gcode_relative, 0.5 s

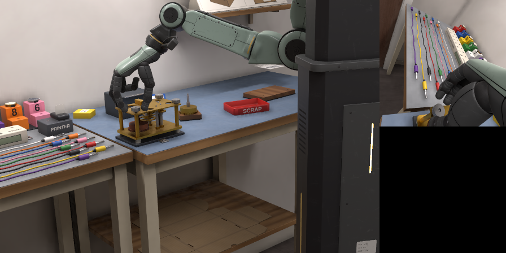R 277 467 115, 0 0 -100, 11 99 0, 34, tips 21 28 149, 31 82 150, 8 82 150, -13 49 79. Base. Camera -1268 537 510, 95 -14 -29, -15 -99 -4

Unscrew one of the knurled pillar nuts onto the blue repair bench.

G91 G1 X-0.2 Y-4.4 Z-0.7 A0.3 B0.0 C8.6 S21.9
M100 (thumb) -1.0 1.6 0.2
M100 (index) 0.0 -11.5 0.2
M100 (middle) 0.0 -10.8 0.0
